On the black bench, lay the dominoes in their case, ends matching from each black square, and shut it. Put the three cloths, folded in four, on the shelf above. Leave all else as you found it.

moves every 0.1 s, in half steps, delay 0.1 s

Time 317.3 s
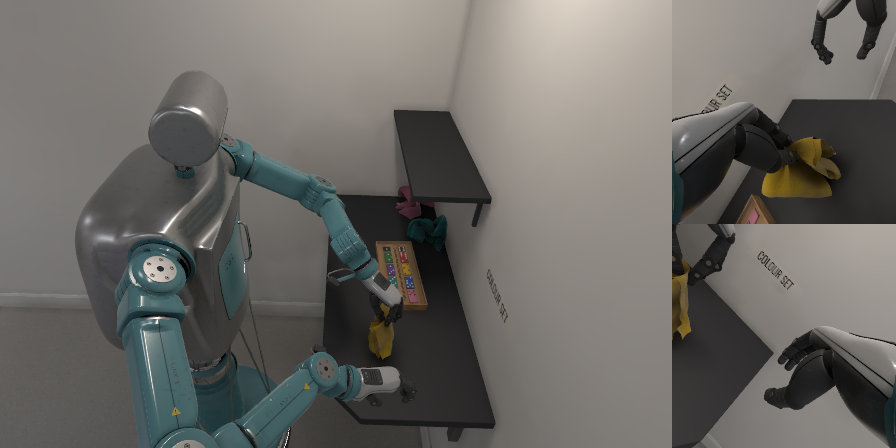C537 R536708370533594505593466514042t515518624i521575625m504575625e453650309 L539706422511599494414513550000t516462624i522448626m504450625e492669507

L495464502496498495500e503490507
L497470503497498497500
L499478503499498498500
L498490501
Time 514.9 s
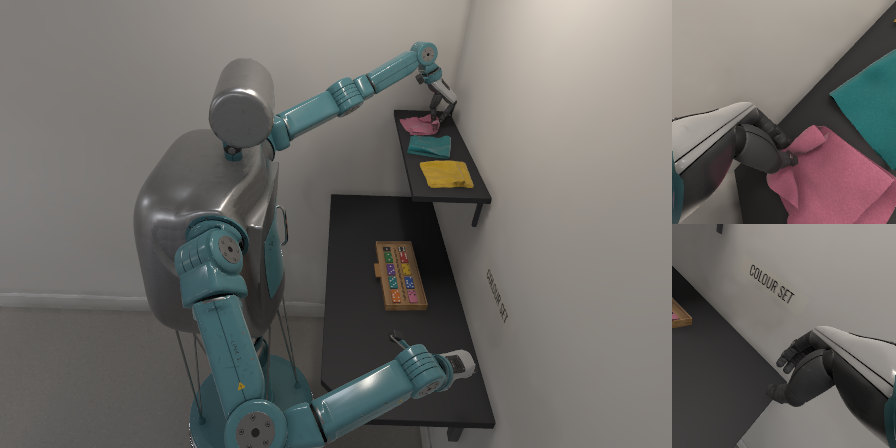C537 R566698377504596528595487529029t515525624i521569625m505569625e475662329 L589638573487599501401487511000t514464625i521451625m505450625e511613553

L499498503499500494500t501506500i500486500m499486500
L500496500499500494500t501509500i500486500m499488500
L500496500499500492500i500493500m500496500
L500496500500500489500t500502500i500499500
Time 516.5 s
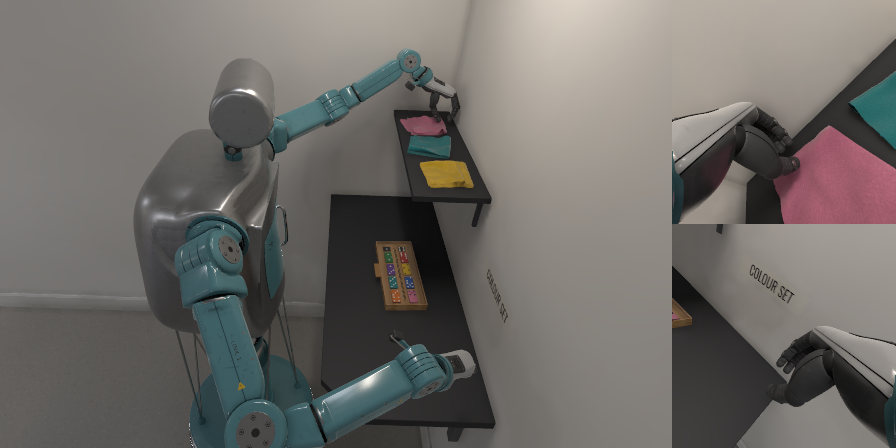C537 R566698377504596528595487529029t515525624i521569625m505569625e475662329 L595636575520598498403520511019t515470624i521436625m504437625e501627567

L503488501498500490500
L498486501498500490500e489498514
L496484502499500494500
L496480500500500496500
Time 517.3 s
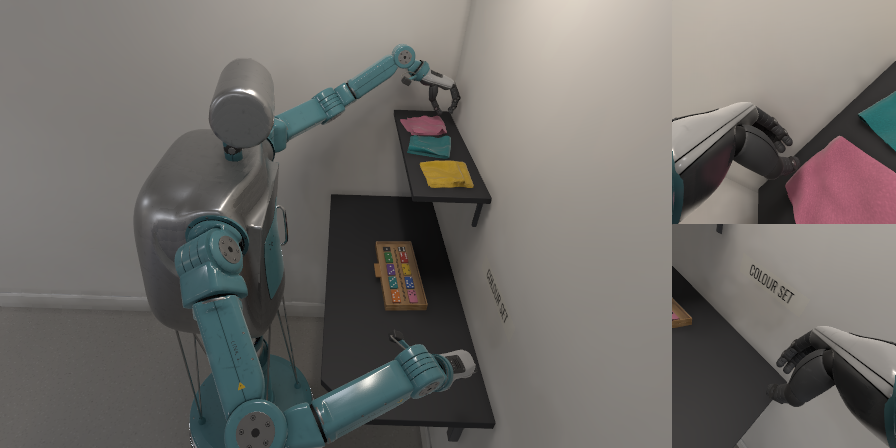C537 R566698377504596528595487529029t515525624i521569625m505569625e475662329 L594629575528596497405529510019t515470624i521436625m504437625e498627570

hold
Rt500494500i500506500m500506500 L497498499t500506500i500494500m500493500
R498500501t500488500i500511500m500512500 L495496498t500512500i500488500m500487500
R496500500t500484500i500516500m500516500 L491496500t500512500i500488500m500487500
R496498500t500482500i500517500m500518500 L487496499m500492500
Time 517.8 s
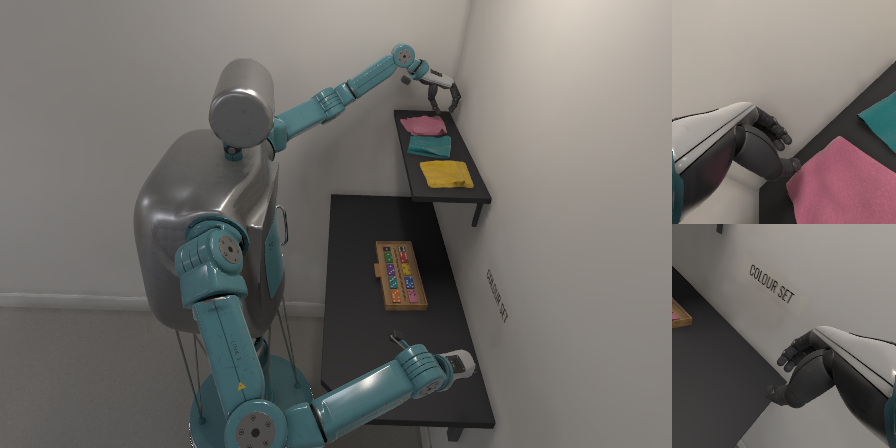C537 R566698377504596528595487529039t515520624i521574625m505574625e475662329 L594629575528596497405529510029t515475624i521431625m504431625e497627570

R493498499t500482500i500518500m500518500 L480494500
R491498500500502500500t500482500i500515501m500518500 L476492500
R491498500t500484499i500515499m500516500 L473492499501498502500
R489498500 L469490499
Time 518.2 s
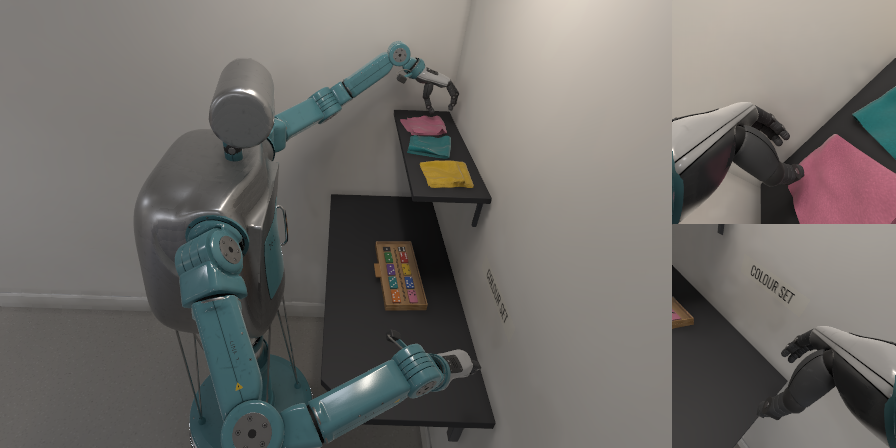C537 R565697377505596528595487528084t515497625i521597626m504597626e474661328 L590627575528596497405529510044t515483624i521423625m504423625e494627572

R487498499497502499500 L466490498499500503500
R487498499 L462490497499500503500t500503500i500497500m500498500
R487498499 L457490497t500509500i500492500m500492500
R485498500 L455490496499498503500t500514500i500487500m500487500
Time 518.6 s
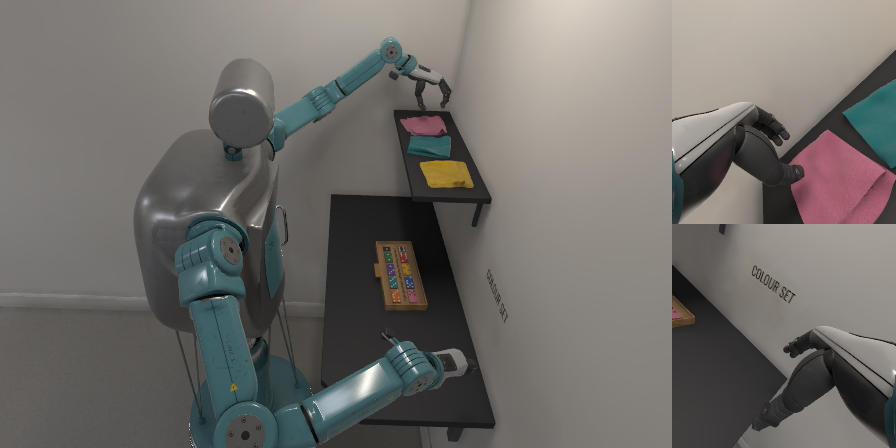C537 R562697377506596527595487527096t515488623i521604625m504607626e472660326 L582625574527596497404527510046t515483624i521423625m504423625e489628576

R483496501500502500500 L452492495500498504500t500517500i500483500m500483500
R482496499 L451494493t500515500i500485500m500485500
R482498499498502501500 L448496492t500510500
R482496499497502499500 L448496492499498503500
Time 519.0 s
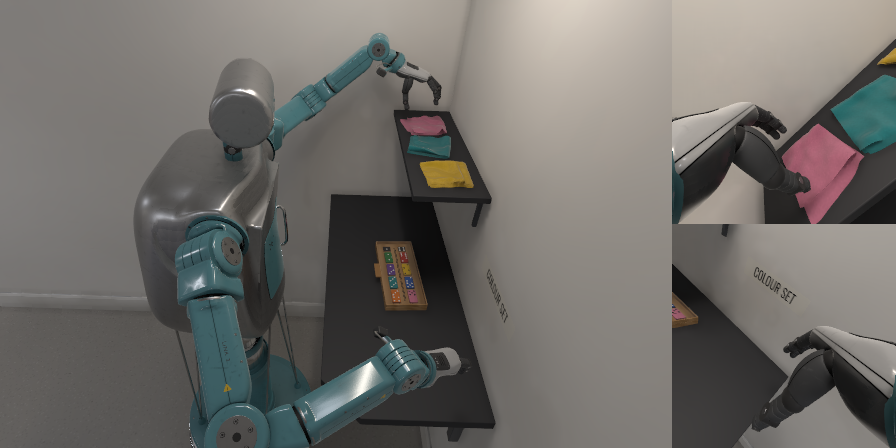C537 R559696377506596527595487527096t515488623i521604625m504607626e469658325 L572624573525597498404526509081t515501624i521405625m504405625e481628580

R482496499 L447498493500498504500
R482498499498502501500 L446498491t500502500i500498500m500497500
R483496501 L448500492500500504500t500507499i500493499m500492500
R483496501500502500500 L450500492
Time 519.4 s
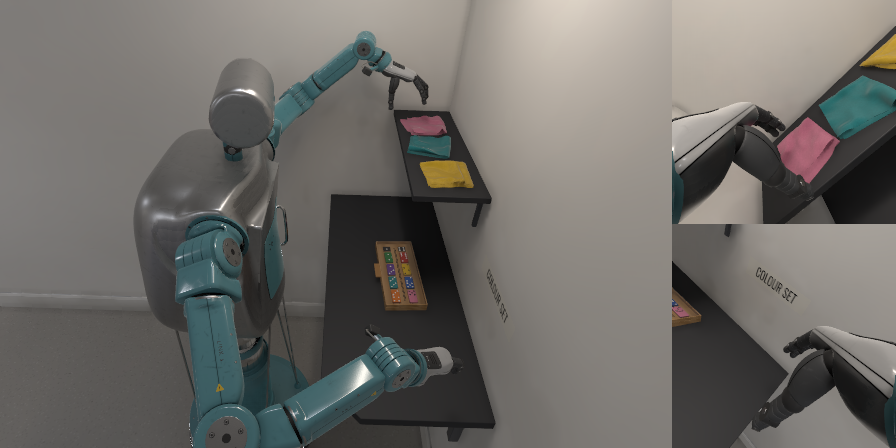C537 R555696377507597525596487525096t515488623i521604625m504607626e466656323 L560623571524597498403524508091t515506624i521400625m504401625e471627584

R485498500499502498500 L452502491500500504500
R484498498 L452504491500498504500
R484496498498502501500 L456504494
R487496499 L460502494499500503500
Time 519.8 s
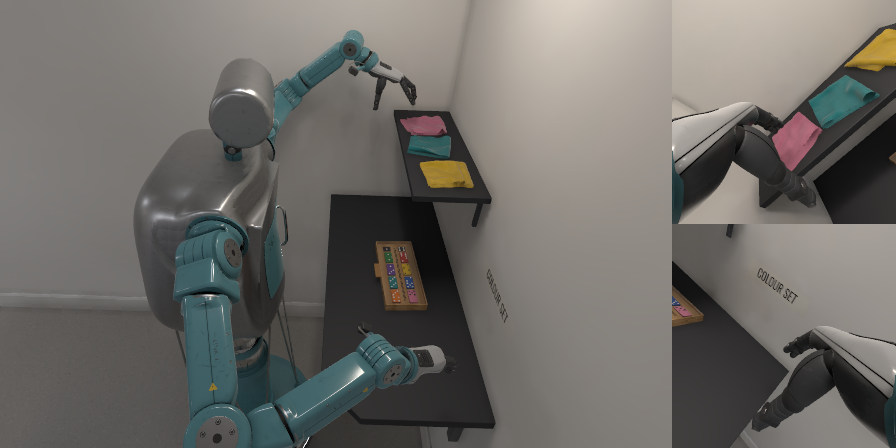C537 R551695377508597525596486524096t515488623i521604625m504607626e463653321 L550623570521598499402521507096t515512623i521394624m504393625e461626586

R487498501 L464504492500500504500
R489500500 L468504492
R491498500499502498500 L472502495
R491498500 L474502496499500503500
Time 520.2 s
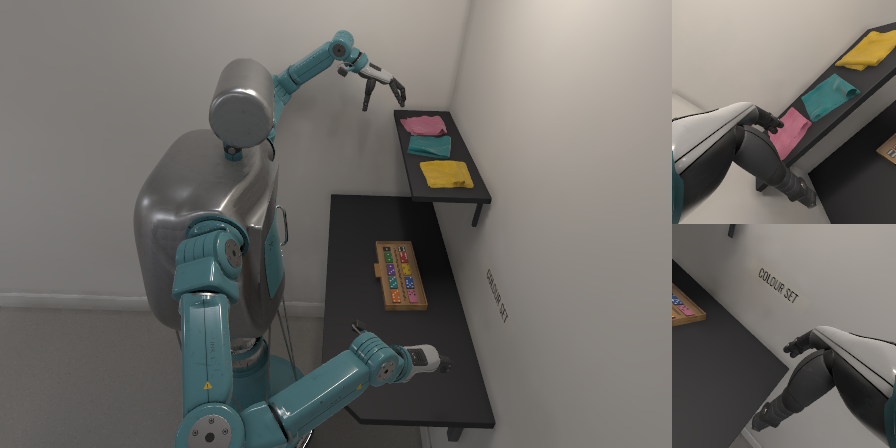C537 R549694377507597524596487523096t515488623i521604625m504607626e461651320 L542624568519598499402519506096t515512623i521394624m504393625e452623587

R493498499 L479502496
R496500500 L485502496
R496500500 L490500498
L493500499
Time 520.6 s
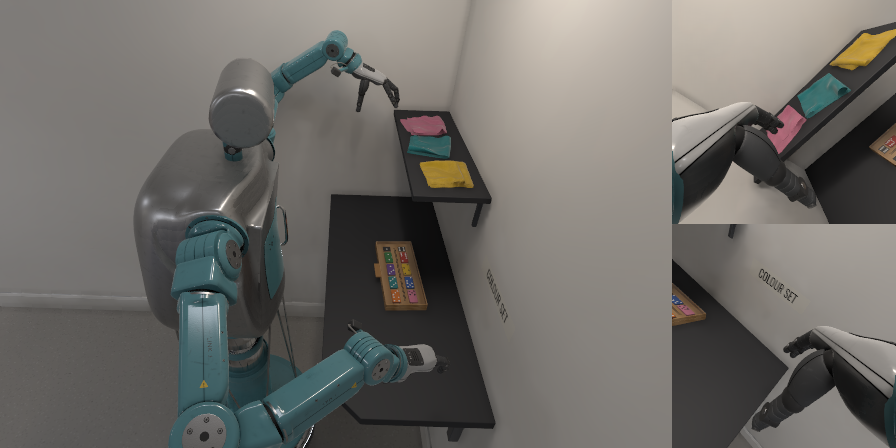C537 R547694377508597524596486523096t515488623i521604625m504607626e459650319 L537625567518598498402518506096t515512623i521394624m504393625e447622587

hold
hold
hold
hold
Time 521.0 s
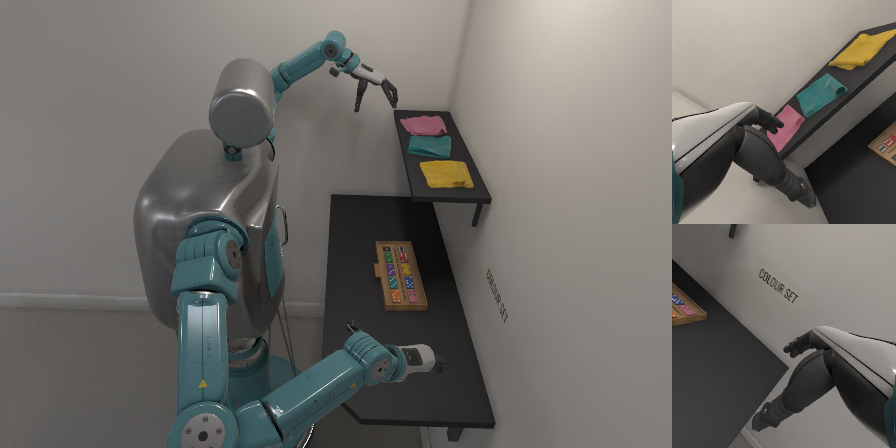C537 R547694377508597524596486523096t515488623i521604625m504607626e459649319 L536625567518598498402518506096t515512623i521394624m504393625e446622586

hold
hold
hold
hold
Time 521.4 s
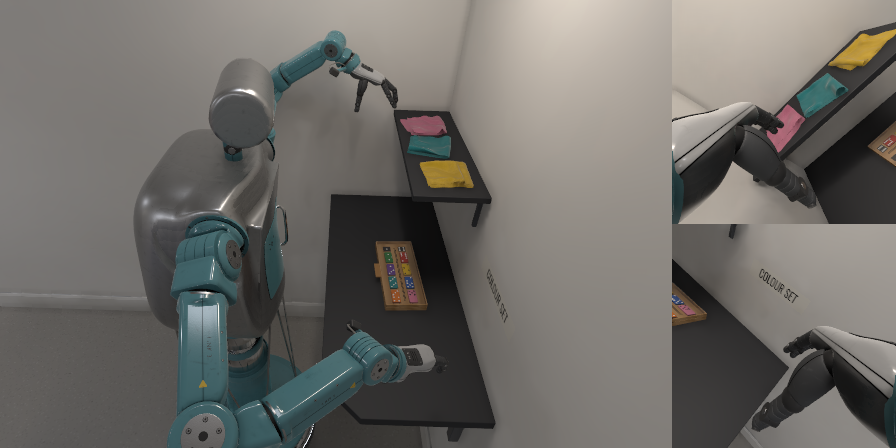C537 R547694377508597524596486523096t515488623i521604625m504607626e459649319 L536625567518598498402518506096t515512623i521394624m504393625e446622586

hold
hold
